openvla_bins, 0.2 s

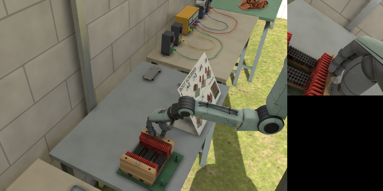R 63 183 1350, -2 78 63, -79 -40 47, 26, tips 11 32 149, 30 76 150, 10 80 151, -13 49 74. Base. Camera 1942, 1 -78 -63

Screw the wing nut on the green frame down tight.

129 127 128 129 112 115 77 128 123 128 128 132 128 128 132 128 128 128 131 128 128 128
